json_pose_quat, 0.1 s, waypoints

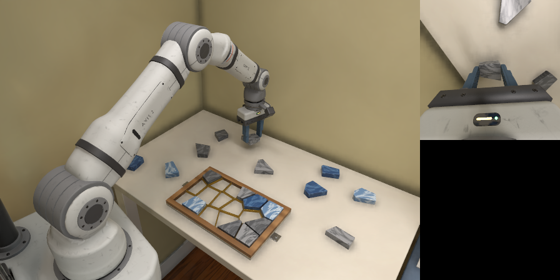R 710 153 52, 0 0 -100, -99 12 0, 48. Camera -22 -525 729, 51 64 -57, 77 -64 -3
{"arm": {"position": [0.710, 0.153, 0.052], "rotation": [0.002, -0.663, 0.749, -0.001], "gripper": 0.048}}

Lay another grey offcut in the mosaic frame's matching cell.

{"arm": {"position": [0.645, 0.126, 0.063], "rotation": [0.001, -0.700, 0.714, 0.001], "gripper": 0.039}}
